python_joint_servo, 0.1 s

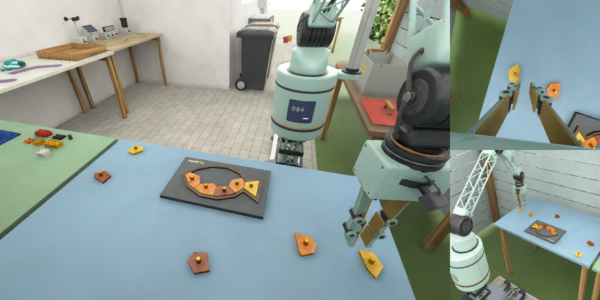R joints -9 50 96 -1 35 -1, 842 128 77, -1 -2 -100, 20 -98 1, 28. Torso joints 167. Base. Camera 1227 -91 546, -79 -22 -58, -26 97 -1
arm.servo_j([-0.162, 0.872, 1.673, -0.026, 0.612, -0.023])
arm.gripper.move(0.028)
torso.move(0.167)
base.move(0.000, 0.000, 0.000)

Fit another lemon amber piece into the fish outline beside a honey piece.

arm.servo_j([-0.193, 0.900, 1.629, -0.002, 0.613, -0.013])
